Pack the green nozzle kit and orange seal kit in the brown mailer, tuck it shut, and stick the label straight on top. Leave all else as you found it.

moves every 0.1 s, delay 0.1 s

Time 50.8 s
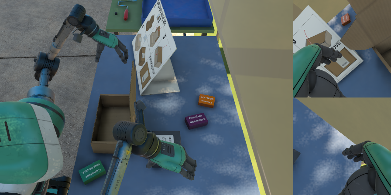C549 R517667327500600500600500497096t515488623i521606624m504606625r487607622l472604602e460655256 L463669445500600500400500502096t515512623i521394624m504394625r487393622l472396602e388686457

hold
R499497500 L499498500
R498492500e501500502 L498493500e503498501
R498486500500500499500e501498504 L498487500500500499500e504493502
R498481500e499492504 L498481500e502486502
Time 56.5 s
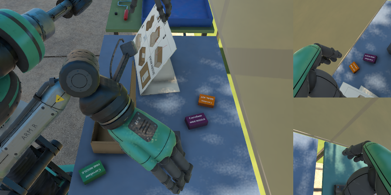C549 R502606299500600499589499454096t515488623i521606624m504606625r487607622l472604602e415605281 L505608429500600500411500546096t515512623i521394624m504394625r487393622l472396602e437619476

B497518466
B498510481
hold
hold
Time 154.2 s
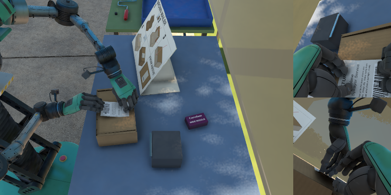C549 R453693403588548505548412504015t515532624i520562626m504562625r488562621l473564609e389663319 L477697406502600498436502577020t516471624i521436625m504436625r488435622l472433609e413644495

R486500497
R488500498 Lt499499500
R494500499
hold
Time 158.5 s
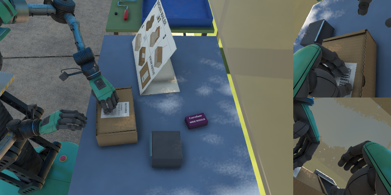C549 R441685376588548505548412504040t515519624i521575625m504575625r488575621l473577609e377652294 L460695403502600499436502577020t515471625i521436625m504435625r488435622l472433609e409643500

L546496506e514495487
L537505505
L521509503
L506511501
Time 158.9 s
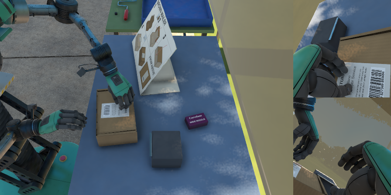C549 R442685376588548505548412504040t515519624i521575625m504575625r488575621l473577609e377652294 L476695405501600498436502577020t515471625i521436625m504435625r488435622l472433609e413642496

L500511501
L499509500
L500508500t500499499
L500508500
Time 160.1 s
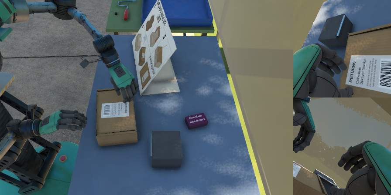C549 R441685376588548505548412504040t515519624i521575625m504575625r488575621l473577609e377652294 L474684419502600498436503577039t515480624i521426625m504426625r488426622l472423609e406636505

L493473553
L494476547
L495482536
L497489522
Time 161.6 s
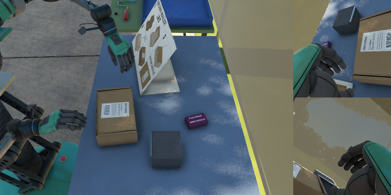C549 R441685376588548505548412504040t515519624i521575625m504575625r488575621l473577609e377652293 L472674440502600498436503577040t515481624i521426625m504425625r488425622l472423609e394627517

hold
hold
hold
hold
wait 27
done
